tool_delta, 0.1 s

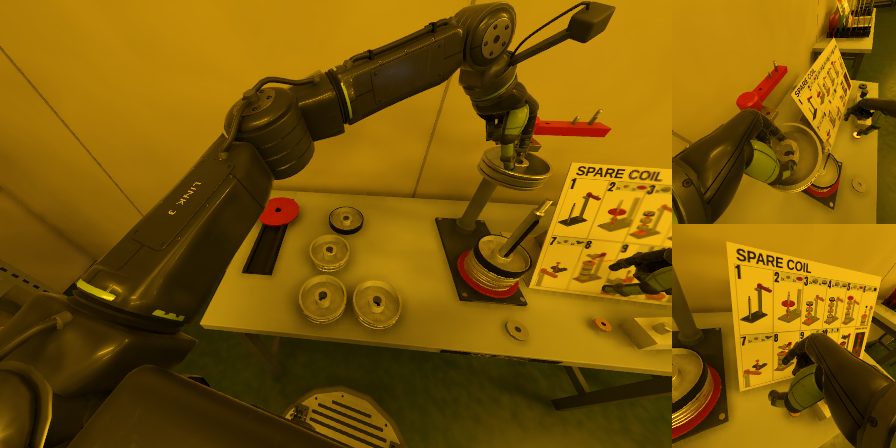R 535 379 229, -21 91 35, 71 -10 70, 29, tips 15 16 124, 15 77 126, 6 43 74, -10 41 66, -22 40 59. L 325 209 367, 27 90 -34, -77 -1 -64, 17, tips 15 -26 124, 14 -71 125, 7 -45 63, -10 -42 56, -22 -42 51. Base. Head 17 45. Camera 513, 0 71 70, 100 0 0

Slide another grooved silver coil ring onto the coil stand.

R500500500500500500499t500500500i500500500m500500499r500500500l500500500 L505500501500500500485t502480494i503520495m500501501r500500500l500500500 B500500500
